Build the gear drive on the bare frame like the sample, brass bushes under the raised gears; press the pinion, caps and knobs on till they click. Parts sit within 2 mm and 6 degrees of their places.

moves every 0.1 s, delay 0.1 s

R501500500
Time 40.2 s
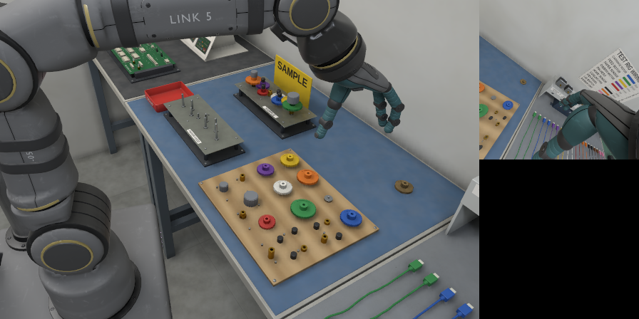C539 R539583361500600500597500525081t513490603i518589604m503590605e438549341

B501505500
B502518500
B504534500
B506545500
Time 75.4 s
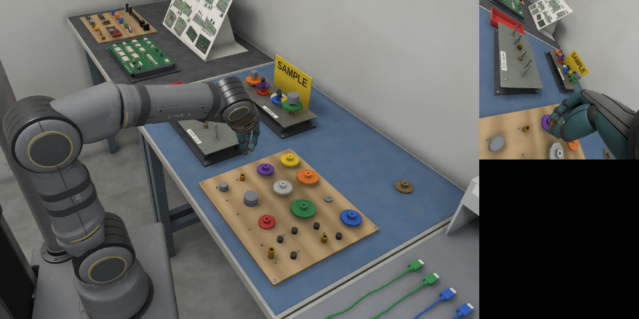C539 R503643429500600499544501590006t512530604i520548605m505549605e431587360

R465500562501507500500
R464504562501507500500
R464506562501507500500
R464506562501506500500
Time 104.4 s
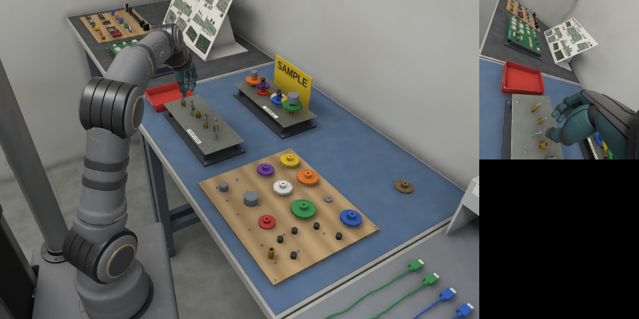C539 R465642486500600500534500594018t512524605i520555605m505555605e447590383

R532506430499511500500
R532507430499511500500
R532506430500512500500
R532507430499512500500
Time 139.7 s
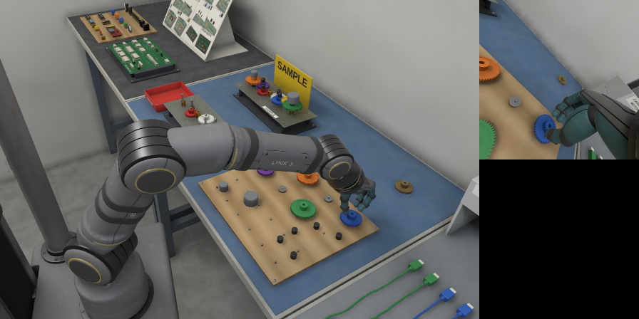C539 R562661397500600500589500545022t513522605i520556605m506556605e468594357

R500512499t500505500m500495500
R500509499t500505500i500494500m500495500
Rt500501500i500494500m500499500
Ri500497500
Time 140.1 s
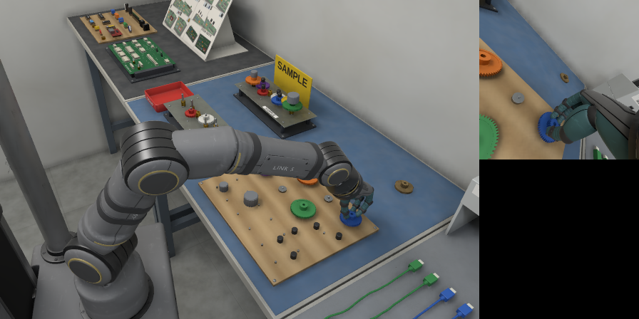C539 R562665396500600500589500545012t513526605i520550606m506551606e469595357

Rt500506499i499498499m500497499
Rt501510497i499498498m500496498
hold
Rt501510497i499496498m499495498
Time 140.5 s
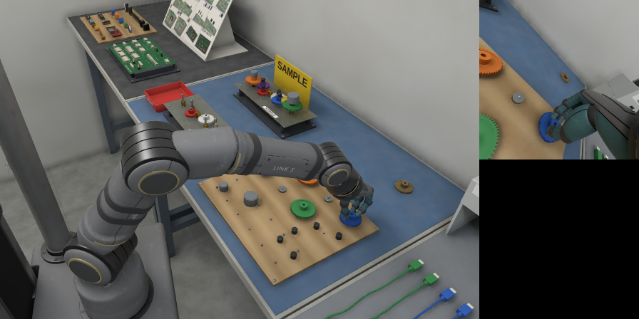C539 R562665396500600500589500545011t513527605i520549605m506551605e469595357

Ri499495499
Rt500508498
hold
R500495500
R500486500
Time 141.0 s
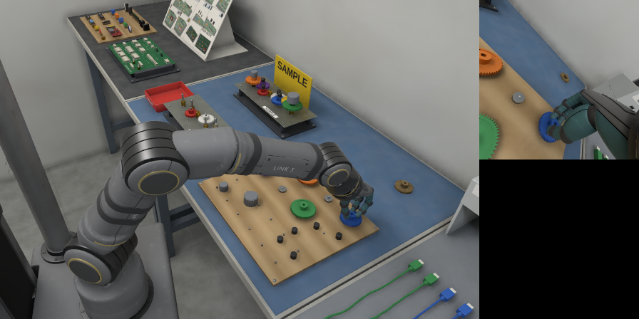C539 R562665396500600500589500545010t513527605i520549606m505551605e469595357

R498479502
R495480504
R486482512
R476483522
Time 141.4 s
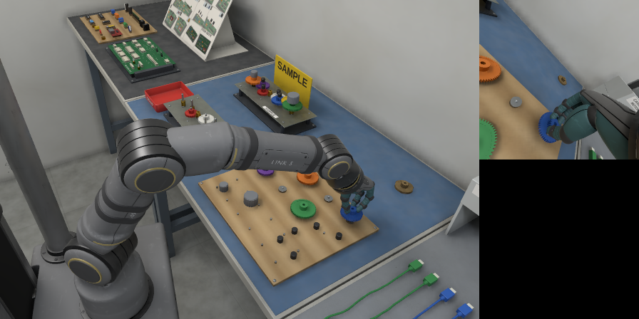C539 R561660397500600500589500545010t513527605i520549606m505551605e467594358

R464481533
R455481540
R449480545
R447481546
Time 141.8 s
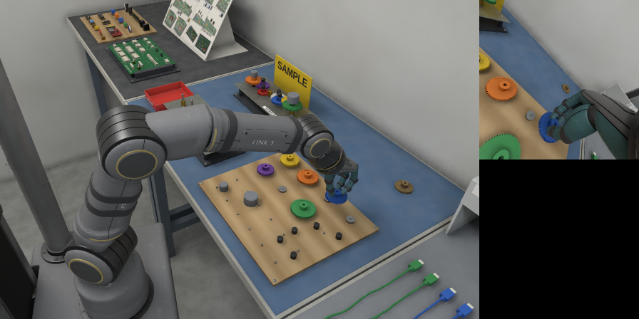C539 R551654406501600500589500545010t513527605i520549606m505551605e459590362

R447481547
R447481546
R447481547
R447481547
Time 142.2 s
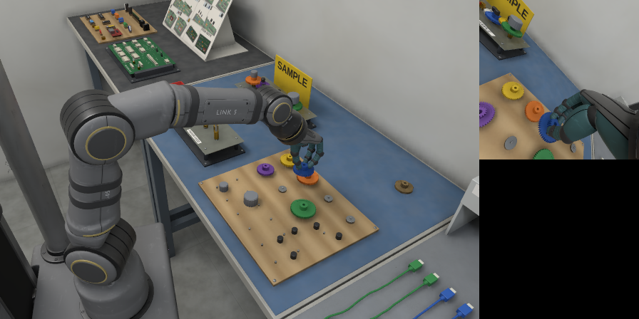C539 R534648421501600500589500545010t513527605i520549606m505551605e447587366

R447480547
R448480547
R448481547
R448482546
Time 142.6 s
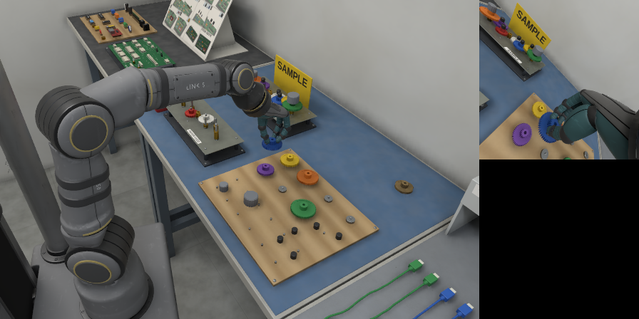C539 R517642437501600500589500545010t513527605i520549606m505551605e439587368

R448486546
R448493546
R448503546
R449513546
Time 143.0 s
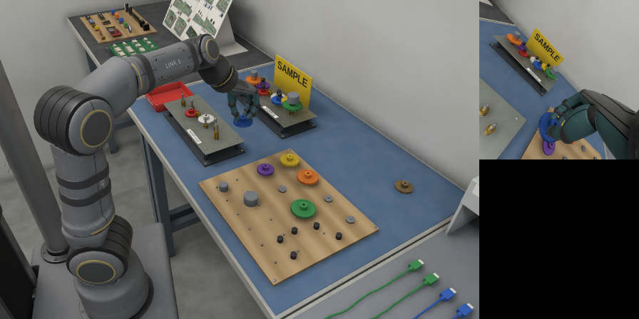C539 R500637452500600499589500545010t513527605i520549606m505551605e440587369

R451520544e539510521
R455524541
R464522533
R475518523
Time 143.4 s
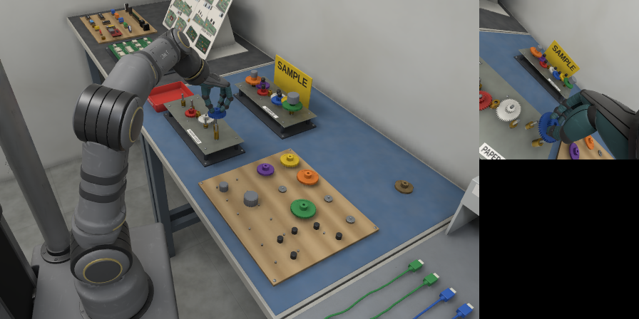C539 R484643467500600499589500545010t513527605i520549606m505551605e451589375

R486513512501500500500
R494507505
hold
R500500500
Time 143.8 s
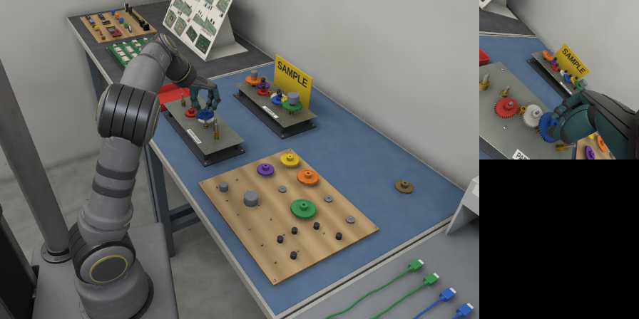C539 R477648473500600500589500545010t513527605i520549606m505551605e455592381

hold
hold
Rm501496499
hold
R501499498
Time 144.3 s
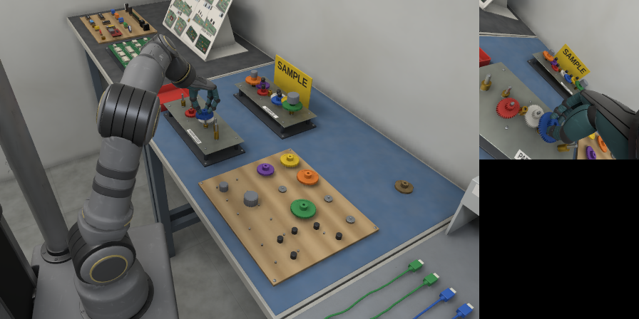C539 R477648473500600500589500545010t513527605i520549606m505551605e455592381

R502499498
hold
hold
R501499499
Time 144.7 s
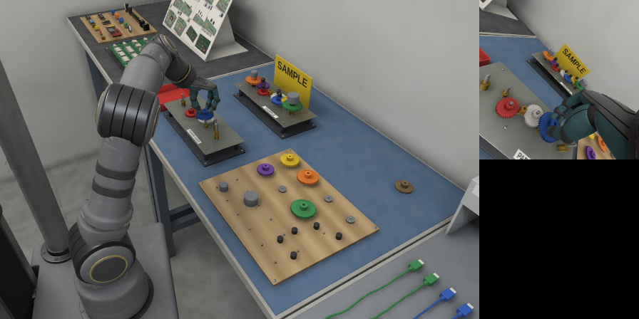C539 R477648473500600500589500545011t513527605i520549606m506551606e455592381

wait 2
R501500499
R501502500
R501504500
R501505500
R501506500
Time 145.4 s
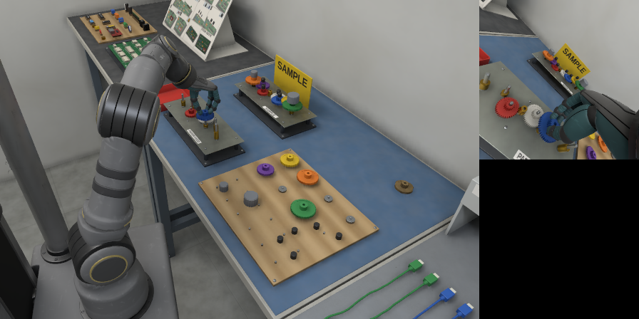C539 R477649473500600500589500545011t513527605i520549606m506551606e455592381

R501506499
R501506499
R501506499
R501506499
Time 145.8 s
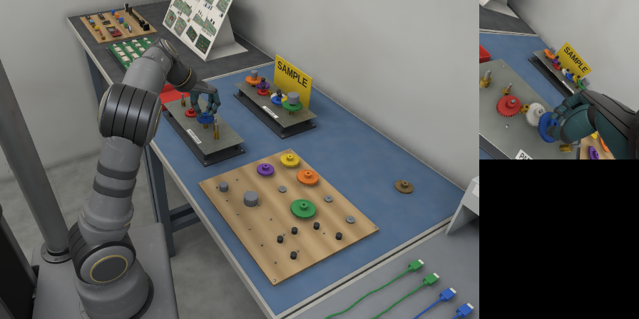C539 R477651473500600500589500545011t513527605i520549606m506551606e456592381

R500506499
R500506499
R501506499
R501506499t500505499i500498499m500498499
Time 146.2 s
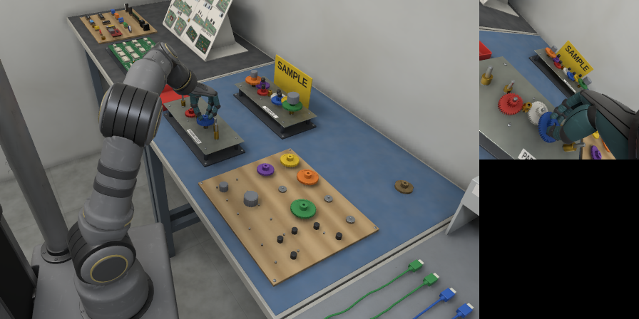C539 R477653473500600500589500545011t513527605i520549606m506551606e456592381

R501506499t500499500i500499500m500499500
R501505499i500501500m500501500
Rt500498500i500502500m500502500
Rt500498500i500503500m500503500
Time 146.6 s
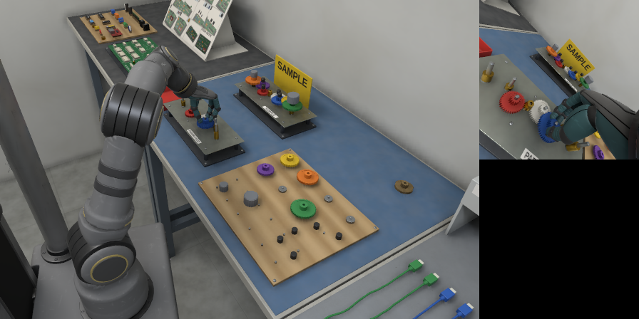C539 R477655473500600500589500545013t513525605i520550606m506552606e456593382

Rt500497500i500503500m500503500
Rt500497500i500506500m500504500
hold
Rt500499500
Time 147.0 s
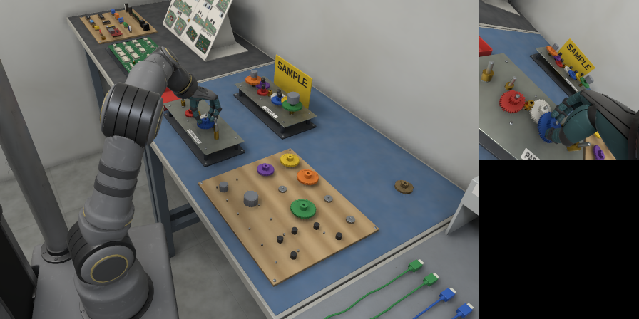C539 R477655473500600500589500545021t512522605i520554606m506556606e456593382

hold
R501494499
R502488498
R507477493500499500500t500501500
R514469487500498500500
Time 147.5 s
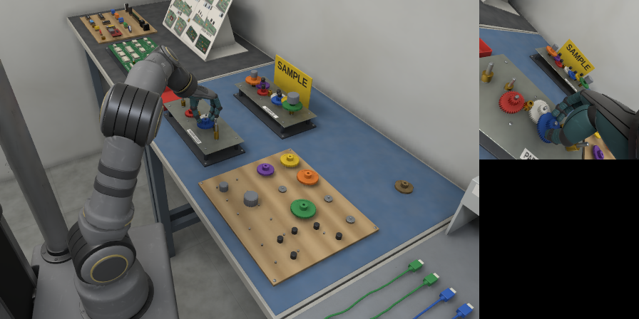C539 R477654473500600500589500545023t512522605i520557606m506557606e456592382

R524465478500496500500
R532469470500494500500
R538482464500493500500
R542498461500492500500
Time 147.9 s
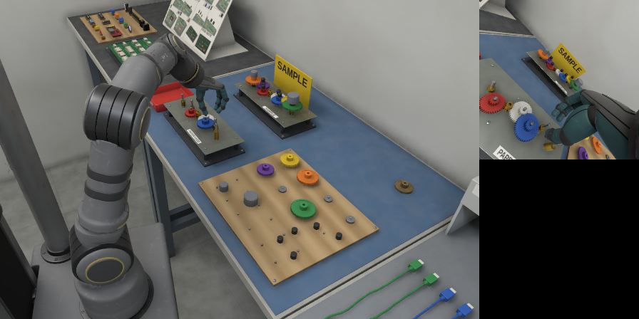C539 R483644468500600500588500548022t512522605i520557606m506557606e451589375

R544514460500492500500
R545525459500492500500
R546530458500492500500
R545532458500492500500
